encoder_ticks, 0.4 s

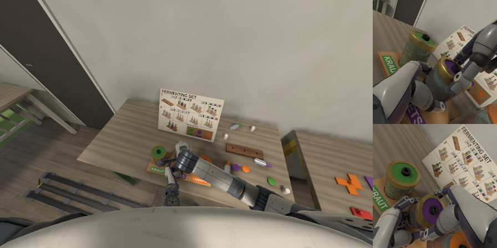R joints 16 13 -61 113 -8 -87 53, 399 28 131, -1 0 -100, 98 17 -1, 96, tips 15 -11 123, 23 104 125, 6 105 125, -10 40 65, -21 39 59. L joints -23 6 -35 92 80 38 1, 392 35 63, 75 -57 -34, -60 -80 0, 78, tips 15 -1 125, 24 -95 126, 6 -94 125, -10 -43 56, -22 -42 51. Torso joints 915. Base. Head 0 52. Camera 125 -1 769, 62 0 -79, 0 -100 0
2235,2200,1349,3333,1955,1060,2653,96,15,-11,123,23,104,125,6,105,125,-10,40,65,-21,39,59,1781,2114,1650,3090,2954,2475,2063,78,15,-1,125,24,-95,126,6,-94,125,-10,-43,56,-22,-42,51,915,0,0,2048,2047,2639

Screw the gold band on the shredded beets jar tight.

2426,2367,1265,3300,2473,1382,2133,96,15,-11,123,23,104,125,6,106,125,-10,40,66,-22,39,60,1780,2114,1650,3090,2954,2475,2064,63,17,-32,123,23,-79,127,5,-78,124,-11,-43,56,-21,-41,51,915,0,0,2048,2047,2639
